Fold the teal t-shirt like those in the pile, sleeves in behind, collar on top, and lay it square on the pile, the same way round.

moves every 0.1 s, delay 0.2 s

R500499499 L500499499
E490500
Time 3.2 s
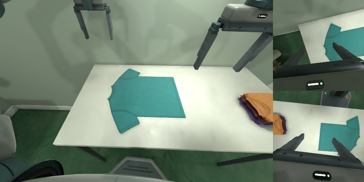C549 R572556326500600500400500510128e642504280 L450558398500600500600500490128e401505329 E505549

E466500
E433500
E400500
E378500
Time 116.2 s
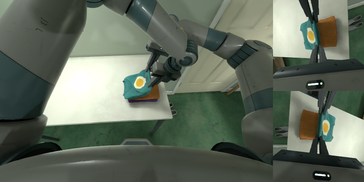C557 R520621364465590476407463495007e613567329 L522621335462592514593537504007e476515333 E500557

R514516500500500506500 L514516499500500506500e518543504
R513516500500500506500 L513516499500500505500e516542503
R511516499499500506500 L511516499501500505500e517538500
R509514499500500505500 L509515500501500505500e517530497
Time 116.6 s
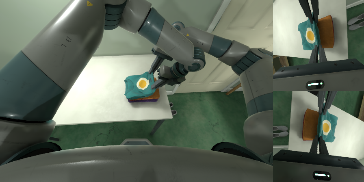C557 R525627364458587475411456495007e618572324 L527627336455588514589545504007e482530334 E500557

R508513499500500505500 L508514499500500505500e518526495
R507512500500500504500 L507512500500500504500e516523495
R506511500500500504500 L506511499500501503500e510524497
R504509500 L504509499501501503500e507525498
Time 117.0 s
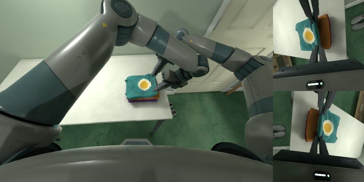C557 R529633364452584475414450495007e622577320 L531632336450585513586550504007e488540333 E500557

R503506499500500502500 L502507499e505524499
R501503499e500500500 L501504499500500501500e502518499
hold
hold
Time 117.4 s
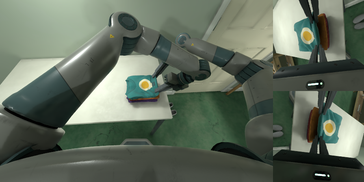C557 R531636364449583475415447496007e623578319 L532636336447584514585553504007e490547333 E500557

hold
hold
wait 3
R500500499500500498505 L500500499501500498500
R501501499500500496511 L501501499501500496511
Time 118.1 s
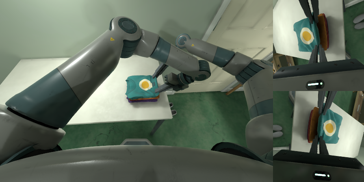C557 R531636364449582475416447496007e623578319 L533636336447584514585553504007e490548333 E500557

R502502499501500495500 L502502499500500495500
R503502499501500495510 L503502499500500495521
R504502499501500494500 L504502499500500494500
R506501499500500492511 L505501499501500493533
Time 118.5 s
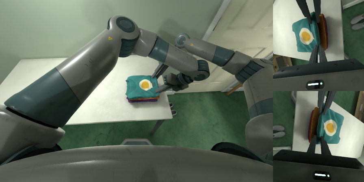C557 R532637364454585475413451495028e622577320 L534637336451586514587549504007e488548334 E500557

R506500499500500491500 L506500499501500492500
R506499500501500491511 L507499499501500491532
R506499499501500492500 L506499500500499491500
R507498499500500492500 L506498500500500491500
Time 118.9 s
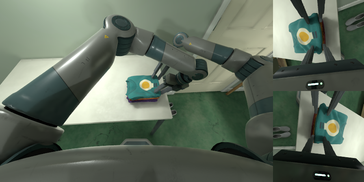C557 R534638364462589476408460495050e621574322 L536638336460590515591540504050e484547335 E500557

R504496500500500493500 L504497499500500492500
R502496500500500494500 L501496499500500494500
R499497499501499496500
hold
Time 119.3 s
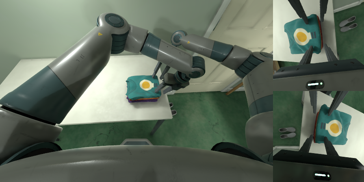C557 R536637365470592476405468496050e619571324 L538637336469594515595531505050e479547337 E500557

R499498498500500499500
R500499499
hold
R499498499 L499498499501500499503
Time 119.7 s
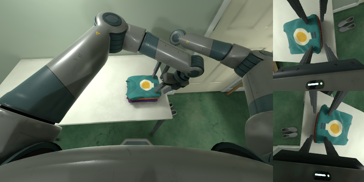C557 R536637365472593476405470495050e619571324 L538637336470594515595530505050e479546338 E500557

R499495499 L499495499
R499492499500500499504 L499492499
R500489499500500498500 L500489499500500499500
R499486499500500498506 L500486499500500498506
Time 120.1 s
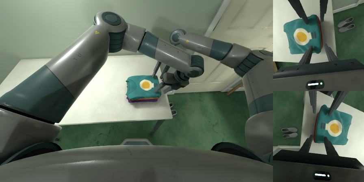C557 R537636365472593476405470495053e619570324 L538636336470594516596529505053e478545338 E500557

R499484499500500498500 L500483499500500497500
R499481499501500497504 L499482499500500497505
R500480499501500497500 L499481499500500497500
R500479499500500497506 L500480499500500497505
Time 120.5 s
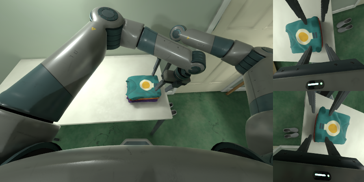C557 R537631365475594476404473495063e618567325 L538630336473595516596526505064e476542338 E500557

R501480499500500496500 L500480499500500497500e493487501
R500481499500500496506 L500480499500500497507
R500482498501500496500 L498481499499500496500
R501483499502500497507 L495483498498500496506
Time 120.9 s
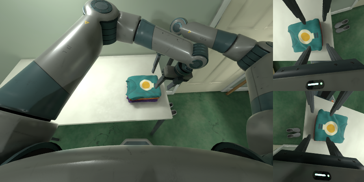C557 R537623365479595477403477495075e617563327 L539623336477596516597523505076e473537339 E500557

R503484500504500496500 L490484497498499496500
R505484500504500496507 L485484496498499496507
R507483500504500496500 L478484495497499496500
R509484500504500497506 L471484495497500496507
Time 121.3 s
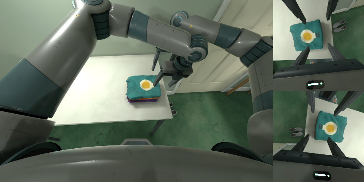C557 R538618365483597480402482494089e617558327 L536617336482597513598518505089e466534340 E500557

R511484501505500497500 L463485494497500496500
R513486501505501496507 L457486493497500496506
R515486501504501496500 L452487492496499497500
R516487500504500496506 L447488492496499497507e441493500
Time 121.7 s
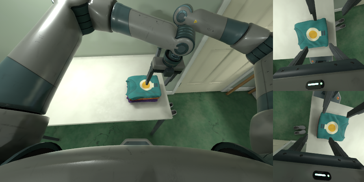C557 R543612365487598486401486494102e620554326 L524612334487599510599512504102e450532343 E500557

R518488500504500496500 L443488492497499497500e435494497
R519489500504500496506 L441489491497500497505e431498494
R519491500504501497500 L439491491497500497500e429500489
R519492501504501497505e510492493 L438493491497500497505
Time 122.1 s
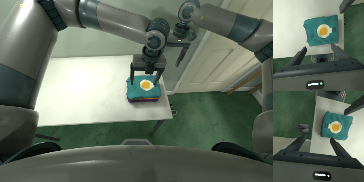C557 R549608366492599491401492494114e624551323 L504608332492599506600508505114e427530342 E500557

R519494501503500497500 L439494491497500497500
R518494500503500497504 L441494491497499498504
R517495500503500497500 L444496492497499498500
R516496500503501498503 L447497493498500498503
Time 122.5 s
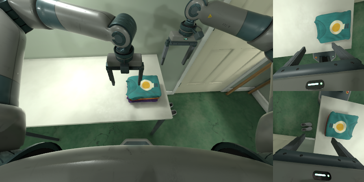C557 R557606367496600495400495494123e628549320 L483606329496600503600504505123e401530336 E500557

R515497500502500498500 L452498493498500499500
R513498500502500498500 L457499493498500499500
R511499500502500498500 L464499494
R509499500 L471499495499500499500
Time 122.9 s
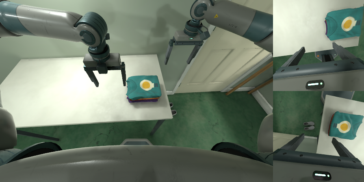C557 R562605367498600498400498494126e631548318 L465605327499600501600501505126e381533325 E500557

R506499499 L482499497
hold
L498499499
hold
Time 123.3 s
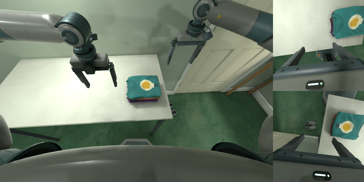C557 R565605367499600500400499494126e633548316 L457605326500600500600500505126e373534319 E500557

hold
hold
hold
hold
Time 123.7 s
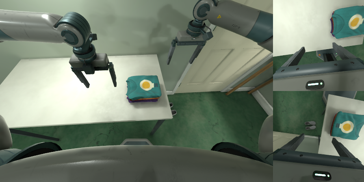C557 R565605367499600500400499494126e633548316 L457605326500600500600500505126e373534319 E500557

hold
hold
hold
R500499499
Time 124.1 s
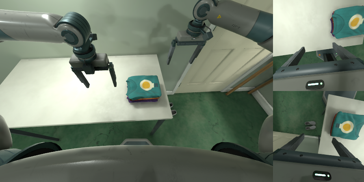C557 R565605367499600500400499494126e633548316 L457605326500600500600500505126e373534319 E500557

hold
hold
hold
hold
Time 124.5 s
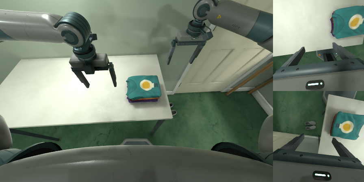C557 R565605367499600500400499494126e633548316 L457605326500600500600500505126e373534319 E500557

done
